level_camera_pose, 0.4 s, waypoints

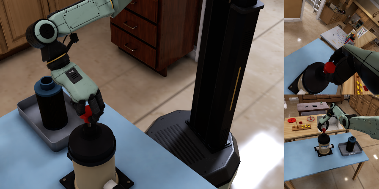R -158 784 784, 0 100 1, 76 0 -65, 40, tips 19 27 148, 31 86 150, 8 85 149, -13 51 68. Camera 1155, 1 67 74, 100 -1 0
R461696446500600501576500435040t500500500i500500500m500500500r500500500

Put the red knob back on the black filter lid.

R460698446500600501576500435025t504535489i498480495m500484495r500501500
